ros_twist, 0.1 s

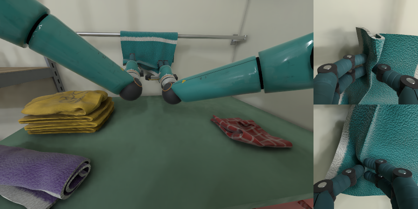R 752 -22 1028, 96 13 26, -26 -3 97, 0, tips 0 -12 145, 12 5 146, -12 4 145. L 738 107 1045, 96 12 25, -25 -3 97, 3, tips 0 14 145, 12 -6 146, -12 -6 146. Base. Head 0 24. Camera 201 0 1073, 91 0 -41, 0 -100 0

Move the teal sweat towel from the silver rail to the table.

right_twist: {linear: {x: -0.017, y: 0.032, z: -0.004}, angular: {x: 0.00, y: 0.00, z: 0.00}}
right_gripper: {position: 0.000}
right_thumb: {thumb_x: 0.000, thumb_y: 0.000, thumb_z: 0.000}
right_index: {index_x: 0.000, index_y: 0.000, index_z: 0.000}
right_middle: {middle_x: 0.000, middle_y: 0.000, middle_z: 0.000}
left_twist: {linear: {x: -0.031, y: 0.032, z: -0.005}, angular: {x: -0.01, y: -0.01, z: 0.09}}
left_gripper: {position: 0.000}
left_thumb: {thumb_x: 0.000, thumb_y: 0.000, thumb_z: 0.000}
left_index: {index_x: 0.000, index_y: 0.000, index_z: 0.000}
left_middle: {middle_x: 0.000, middle_y: 0.000, middle_z: 0.000}
cmd_vel: {linear: {x: 0.025, y: 0.025}, angular: {z: -0.08}}
head: {pan: 0.00, tilt: 0.00}
